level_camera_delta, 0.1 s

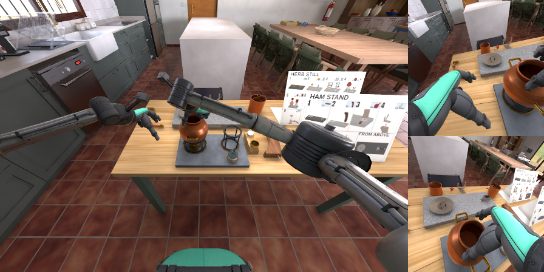R -44 354 458, -23 94 24, 69 -1 72, 94, tips 15 -8 124, 23 101 126, 6 101 125, -10 40 65, -21 39 59. L -200 390 430, 41 91 9, 22 -1 -98, 96, tips 15 12 123, 24 -106 124, 6 -106 125, -10 -40 66, -21 -39 59. Base. Head 0 38. Camera 1290, 0 71 70, 100 0 0

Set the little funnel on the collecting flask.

R500485499500500500501t500500500i500500500m500500500r500500501l500500500 L500500500t500500500m500500500r500500500l500500500 B500500500
